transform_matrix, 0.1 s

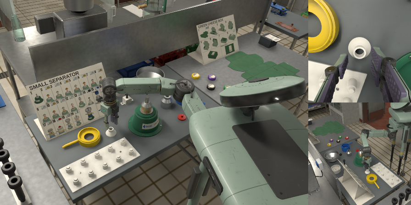R 639 397 78, 0 0 -100, 61 -79 0, 42. Base. Camera -403 522 1130, 72 -25 -65, -26 -96 8
matrix: 0.789 0.615 0.003 0.639 0.615 -0.789 -0.001 0.397 0.002 0.002 -1.000 0.078; gripper: 0.042
base: 0.000 0.000 0.000

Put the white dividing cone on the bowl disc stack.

matrix: 0.789 0.615 0.002 0.639 0.615 -0.789 -0.001 0.396 0.001 0.001 -1.000 0.053
